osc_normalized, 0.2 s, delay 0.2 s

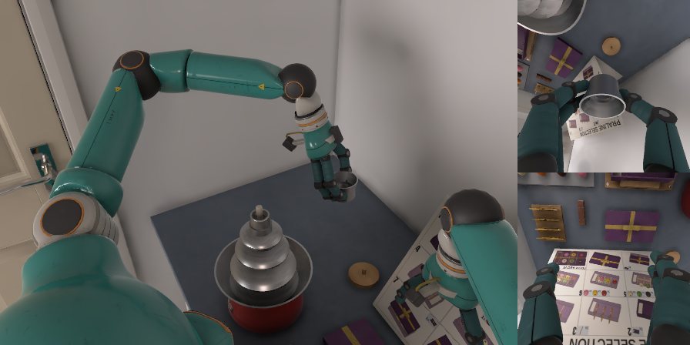R 493 -120 246, 0 0 -100, 0 100 0, 126, tips 0 -75 146, 12 74 147, -12 74 147. L 547 201 283, 23 -35 -91, 84 54 1, 38, tips 0 28 145, 12 -27 146, -12 -28 146. Base. Camera 48 -389 924, 37 70 -62, 86 -50 -5

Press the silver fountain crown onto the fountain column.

[0.000, 0.000, 0.000, 0.000, 0.000, 0.000, -1.00, 0.000, 0.000, 0.000, 0.000, 0.000, 0.000, 0.000, 0.000, 0.000, -0.218, 0.038, 0.116, -0.005, 0.002, -0.169, 0.62, 0.000, 0.000, 0.000, 0.000, 0.000, 0.000, 0.000, 0.000, 0.000, 0.000, 0.000, 0.000]
